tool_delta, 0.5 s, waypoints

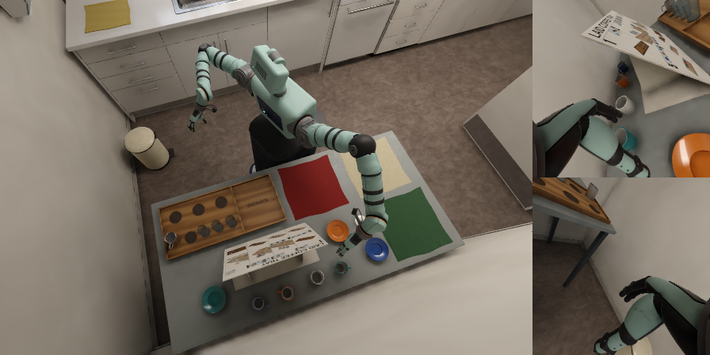R -405 1153 822, 0 100 -1, -77 0 -64, 72, tips 13 -3 105, 18 81 105, 3 82 106. L 326 1089 150, -1 100 1, 66 0 75, 80, tips 13 7 104, 18 -85 105, 3 -86 106. Base. Camera 2066, -2 92 40, 100 2 0

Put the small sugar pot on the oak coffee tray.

R500501501500500500501t500500500i500500500m500500500 L501327566500499513501t500500501i500499500m500500500 B500500500
